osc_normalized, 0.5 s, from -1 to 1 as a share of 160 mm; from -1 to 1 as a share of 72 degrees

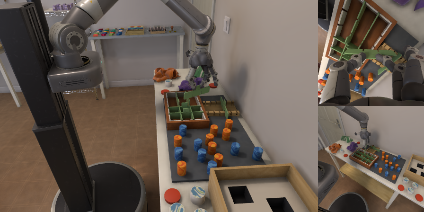R 620 -51 975, -5 -1 -100, 96 28 -5, 25, tips 0 -26 175, 30 97 176, 0 23 177, -30 96 175. Camera 198 -930 1453, 20 82 -53, 97 -26 -4

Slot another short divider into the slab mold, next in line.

[-0.358, 0.106, -0.070, 0.004, 0.023, -0.382, 0.86, 0.000, 0.000, 0.000, 0.000, 0.000, 0.000, 0.000, 0.000, 0.000, 0.000, 0.000, 0.000]
